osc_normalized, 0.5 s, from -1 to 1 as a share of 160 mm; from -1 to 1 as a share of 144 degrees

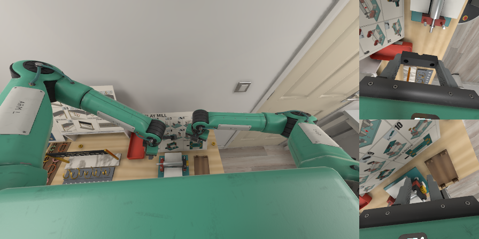R 424 -114 203, 0 0 -100, -45 -89 0, 32. L 369 128 232, 1 26 -97, -100 5 0, 71. Base. Camera 129 -5 840, 58 -4 -82, -6 -100 0

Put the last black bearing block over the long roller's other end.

[0.001, -0.002, -0.001, 0.000, 0.000, 0.000, 0.41, -0.211, -0.118, -0.436, -0.001, 0.001, 0.007, -0.11, 0.000, 0.000, 0.000]
